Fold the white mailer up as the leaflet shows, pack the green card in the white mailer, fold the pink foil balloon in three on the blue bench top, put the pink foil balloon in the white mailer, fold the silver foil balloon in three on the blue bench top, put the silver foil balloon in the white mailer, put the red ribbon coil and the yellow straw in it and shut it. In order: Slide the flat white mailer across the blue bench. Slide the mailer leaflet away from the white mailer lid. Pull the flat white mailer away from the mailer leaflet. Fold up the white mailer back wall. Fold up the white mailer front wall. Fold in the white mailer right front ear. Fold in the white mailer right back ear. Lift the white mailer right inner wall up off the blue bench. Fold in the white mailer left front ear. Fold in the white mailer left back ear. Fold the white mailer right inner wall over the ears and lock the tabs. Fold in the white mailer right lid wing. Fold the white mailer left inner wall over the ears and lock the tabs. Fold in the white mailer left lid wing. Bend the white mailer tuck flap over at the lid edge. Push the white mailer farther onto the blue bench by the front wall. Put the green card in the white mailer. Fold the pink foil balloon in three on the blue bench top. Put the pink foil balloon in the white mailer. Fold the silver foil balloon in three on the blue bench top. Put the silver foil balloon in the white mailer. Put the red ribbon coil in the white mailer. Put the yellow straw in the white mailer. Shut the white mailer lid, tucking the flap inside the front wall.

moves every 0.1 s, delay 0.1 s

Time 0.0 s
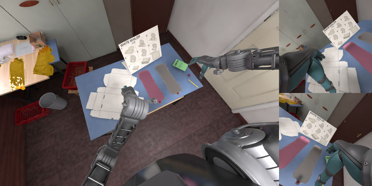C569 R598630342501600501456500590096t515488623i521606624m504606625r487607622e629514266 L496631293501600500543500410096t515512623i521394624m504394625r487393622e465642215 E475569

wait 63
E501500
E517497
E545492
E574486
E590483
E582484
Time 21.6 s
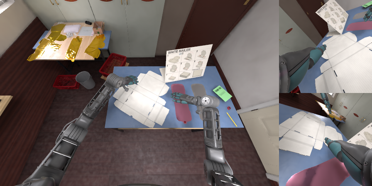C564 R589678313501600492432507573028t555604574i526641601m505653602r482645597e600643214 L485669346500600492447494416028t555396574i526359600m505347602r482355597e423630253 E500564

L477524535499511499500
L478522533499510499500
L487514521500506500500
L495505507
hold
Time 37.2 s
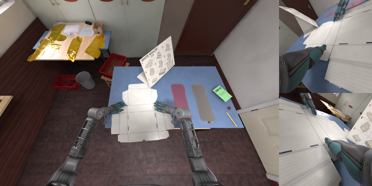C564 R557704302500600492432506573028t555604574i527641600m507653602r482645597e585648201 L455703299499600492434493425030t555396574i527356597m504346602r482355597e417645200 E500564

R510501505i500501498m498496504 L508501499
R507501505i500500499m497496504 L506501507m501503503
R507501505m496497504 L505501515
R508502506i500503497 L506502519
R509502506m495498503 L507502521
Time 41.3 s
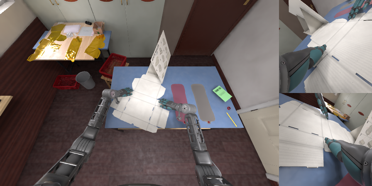C564 R569704309501600492432506573030t555604574i527644597m503655601r482645597e590647208 L471703336501600493434495425029t555396574i527356597m504348604r482355597e432642237 E500564

Lm501500497
Lm501499496
Lm500499495
R501496499m501497504 L498496501m500498496e495498503
R504490499 L497488503m500499499e488495506
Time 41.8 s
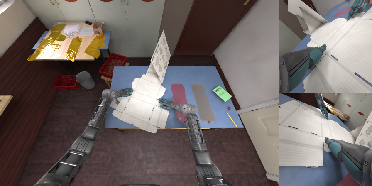C564 R569704309501600492432506573030t555604574i527644597m505654601r482645597e590647208 L471704335500600492434494425030t555396574i527356597m505347599r482355597e432642237 E500564

R507478501 L493476507500500501500m500498500e485493509
R509466503m499501499 L489465511499501501500
R511459506m499502497 L491471509499501501500m499501503
R513458508 L496487504
R510470505 L500499499m500502503
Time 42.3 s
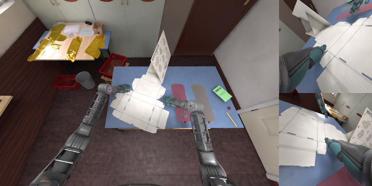C564 R573688310501600492432507573029t555604574i527644597m505652603r482645597e594646209 L467691339498600491434492426031t555396574i527356597m504345600r482355597e426639241 E500564

R505487502
hold
hold
hold
hold
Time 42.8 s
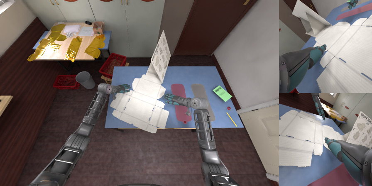C564 R575682311501600492432507573029t555604574i527644597m505653602r482645597e596645211 L467691339498600491434492426030t555396574i527356597m505346602r482355597e426639241 E500564

Rt501500501i500499501
Rt514488507i499493507m500497504r500499501
Rt523462524i497483516m500484513r502492508
Rt509432541i496475521m499473519r503484514
Rt472412544i496474518m499462518r504472519
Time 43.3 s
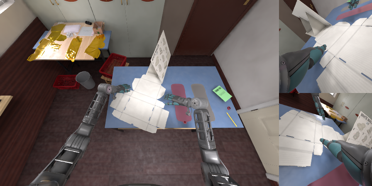C564 R575683311501600492432507573039t574584587i525633608m505644611r483641602e596645211 L467691339498600491434492426030t555396574i527356597m505346602r482355597e426639241 E500564

Rt441417529i497483511r504472516
Rt448446510i498486507m500483505
Rt473473498m500491501r501489504
Rt489490497
Rt495497499m500497500
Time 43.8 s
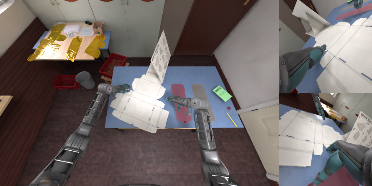C564 R575683311501600492432507573096t520490624i521606624m504608625r487609621e596645211 L467691339498600491434492426030t555396574i527356597m505346602r482355597e426639241 E500564

B500500502
B500500510
B500500525
B500500540
B500500553
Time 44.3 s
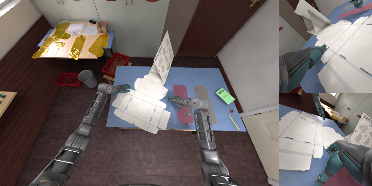C564 R575683311501600492432507573096t515488623i521606624m504606625r487607621e597645210 L467691339498600491434492426030t555396574i527356597m505346602r482355597e427639242 E500564

B500500563
B500500570
B500500572
B500500571
B500500566
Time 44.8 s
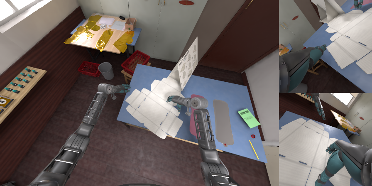C564 R575683312501600492432507573096t515488623i521606624m504606625r487607621e597645209 L467691339498600491434492425030t555396574i527356597m505346602r482355597e427639243 E500564

B500500557
B500500545
B500500531
B500500515
hold
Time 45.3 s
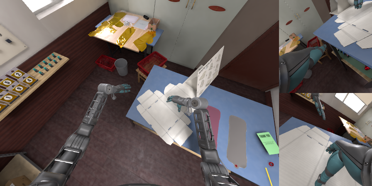C564 R575683311501600492432507573096t515488623i521606624m504606625r487607621e597645211 L467691339499600491434492426030t555396574i527356597m505346602r482355597e426639241 E500564

hold
hold
hold
R507499503503499495500t500502501i500497501m500498500r500497500
R515498505506497489500t500512501i500484501m500488500r500487500
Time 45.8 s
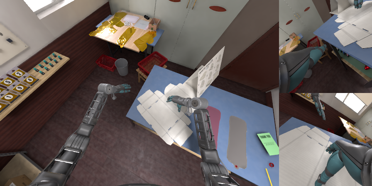C564 R575683312502600492432507573096t515488623i521606624m504606625r487607621e596645211 L467691339498600491434492426030t555396574i527356597m505346602r482355597e426639241 E500564

R519497506507497486500t500511501r500487500
R519498506507497486500t500513500i500488500m500488500r500487500
R518498506508497487500t500511500i500489500m500488500r500487500
R518498506508496487500t499512500i500488500m500488500r500487500
R518498505507496487500t500514500i500489500m500488500r500488500
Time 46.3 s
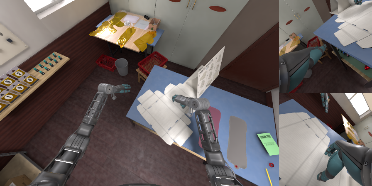C564 R586681316526596507431514571066t515505624i521585626m504589625r487587621e601643210 L467691339498600491434492426030t555396574i527356597m505346602r482355597e426639241 E500564

R518498506507497487500t500510500i500495500m500490500r500495500
R518499506507497487500t500503500i500497500m500495500r500495500
R518499506507497487500t500502500m500496500
R518499506508497487500t500503500i500496500m500499500
R518499506508497487500t500502500i501500500m500499500
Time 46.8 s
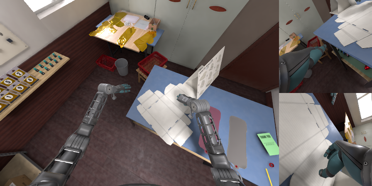C564 R597680319547586521431521569046t515516624i521576625m504577625r487577621e606641207 L467691339498600491434492426030t555396574i527356597m505346602r482355597e426639241 E500564

R519499505507497486500e503498493
R519499506507496486500i500502500e502499494
R518500506507496487500e503498493
R518500506507497487500e504498494
R519499506507497487500
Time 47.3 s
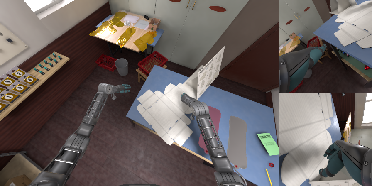C564 R607679323564568535432529568044t515518624i521576625m504577625r487577621e608640204 L467691339498600491434492426030t555396574i527356597m505346602r482355597e426639241 E500564

R519500506507497487500
R520502507506498490500
R520505510505498493500
R521507513503499496500
R521510514501500498500
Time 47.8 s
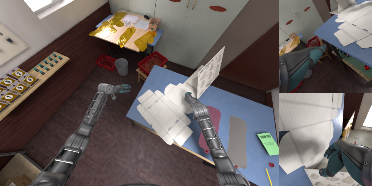C564 R618679328573551545435534568044t515518624i521576625m504577625r487577621e610638203 L467691339498600491434492426030t555396574i527356597m505346602r482355597e426639241 E500564

R521511514
R520510514
R513506509
hold
hold
